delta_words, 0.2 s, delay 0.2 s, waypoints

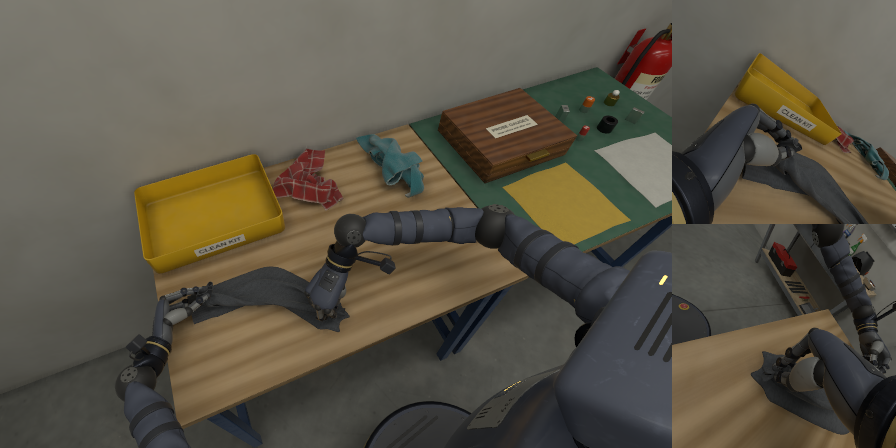R -24 851 360, -2 100 -3, -54 -3 -84, 0, tips 15 37 126, 24 48 125, 7 51 126, -10 43 56, -22 42 51. L -329 820 393, 73 25 63, 65 1 -76, 0, tips 15 -38 126, 24 -52 126, 9 -53 128, -10 -43 56, -22 -42 51. Base. Camera 875, -1 81 59, 100 1 0

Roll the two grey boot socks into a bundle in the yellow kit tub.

R right 0t502520493i497492497m499492496r500500500l500500500 L left 6 near 3 open 43t501520498i500478499m497477497r500501505l501502506 B500500500
